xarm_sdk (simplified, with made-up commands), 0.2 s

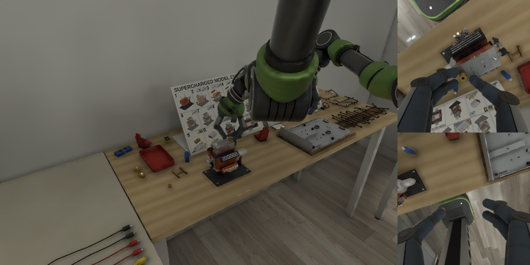R 445 -267 1011, 0 0 -100, -24 -97 0, 65, tips 0 -42 145, 12 40 146, -12 40 146. L 539 -27 943, 6 -4 -100, 59 81 1, 17, tips 0 18 145, 12 -16 146, -12 -16 146. Base. Camera -102 480 1421, 75 -44 -50, -52 -85 -3
right.set_servo_cartesian([444.6, -267.3, 1010.9, 179.8, 0.0, -13.9])
right.set_gripper_position(437)
right.move_thumb(0.0, -41.8, 145.1)
right.move_index(11.5, 40.3, 146.4)
right.move_middle(-11.5, 40.0, 146.3)
left.set_servo_cartesian([538.6, -27.5, 943.1, 179.5, 4.2, 144.0])
left.set_gripper_position(117)
left.move_thumb(0.0, 18.2, 145.2)
left.move_index(11.5, -16.4, 146.4)
left.move_middle(-11.5, -16.0, 146.4)
base.move(0.0, 0.0, 0.0)

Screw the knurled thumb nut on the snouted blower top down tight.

right.set_gripper_position(441)
right.move_thumb(0.0, -42.0, 145.1)
right.move_index(11.5, 40.7, 146.4)
right.move_middle(-11.5, 40.3, 146.3)
left.set_servo_cartesian([538.5, -26.8, 944.2, 179.7, 0.3, 181.0])
left.set_gripper_position(114)
left.move_thumb(0.0, 17.4, 145.3)
left.move_index(11.5, -16.6, 146.3)
left.move_middle(-11.5, -16.9, 146.6)
base.move(-0.1, 0.0, 0.0)
